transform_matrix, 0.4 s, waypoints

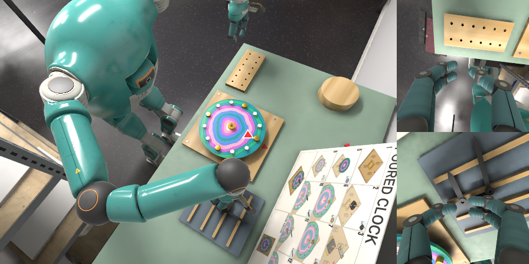R 594 -238 870, 1 1 -100, -41 -91 -1, 19, tips 0 -19 129, 12 17 131, -12 17 131. L 389 265 972, 0 0 -100, -1 -100 0, 20, tips 0 19 145, 12 -18 147, -12 -18 147. Base. Camera 625 -363 1594, -27 33 -90, 89 45 -10
right matrix: 0.912 -0.410 0.013 0.594 -0.410 -0.912 0.008 -0.238 0.009 -0.013 -1.000 0.870; gripper: 0.019; thumb: 0.000 -0.019 0.129; index: 0.012 0.017 0.131; middle: -0.012 0.017 0.131
left matrix: 1.000 -0.007 -0.003 0.389 -0.007 -1.000 -0.002 0.265 -0.003 0.002 -1.000 0.972; gripper: 0.020; thumb: 0.000 0.019 0.145; index: 0.012 -0.018 0.147; middle: -0.012 -0.018 0.147
base: 0.000 0.000 0.000

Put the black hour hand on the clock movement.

right matrix: 0.912 -0.410 0.013 0.594 -0.411 -0.912 0.009 -0.238 0.008 -0.014 -1.000 0.868; gripper: 0.013; thumb: 0.000 -0.014 0.129; index: 0.012 0.013 0.131; middle: -0.012 0.013 0.131
left thumb: 0.000 0.020 0.146
